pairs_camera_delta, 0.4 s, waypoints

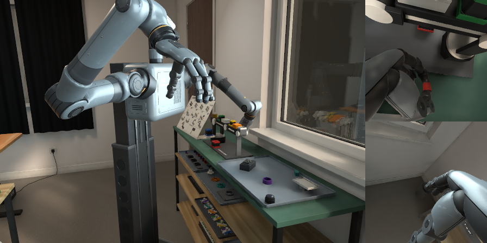R 12 -65 627, 3 98 21, 76 12 -63, 96, tips 17 -13 122, 29 106 123, 6 107 125, -18 107 121. L 373 63 1664, 13 43 89, 56 -77 29, 3, tips 17 -32 107, 25 -57 110, 6 -44 65, -13 -42 58. Base. Camera 515, -2 -98 -21

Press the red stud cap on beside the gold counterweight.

R: position x=+0 y=+0 z=+0 thumb thumb_x=+0 thumb_y=+0 thumb_z=+0 index index_x=+0 index_y=+0 index_z=+0 | L: position x=+18 y=-30 z=-89 rotation rx=-14.8 ry=-13.7 rz=-3.1 grip=-3 thumb thumb_x=+1 thumb_y=-6 thumb_z=-2 index index_x=+0 index_y=+7 index_z=-4 middle middle_x=+0 middle_y=+0 middle_z=-1 ring ring_x=+0 ring_y=+0 ring_z=+0 | base forward=+0 left=+0 turn_left=+0.0
